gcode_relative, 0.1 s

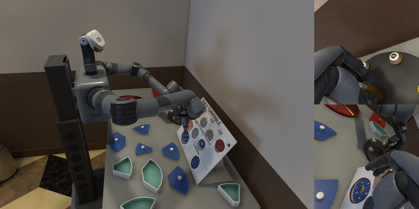R 493 -307 179, -1 -1 -100, 21 98 -1, 96, tips 17 -13 122, 29 106 123, 6 107 125, -18 107 121. L 657 39 75, 0 0 -100, -95 -30 0, 15, tips 17 -29 123, 25 -60 125, 6 -61 125, -14 -42 57. Base. Camera 81 -1093 841, 27 82 -51, 95 -30 2

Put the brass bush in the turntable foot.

T2 G91 G1 X0.0 Y0.0 Z0.0 A0.0 B0.0 C0.0 S0.2
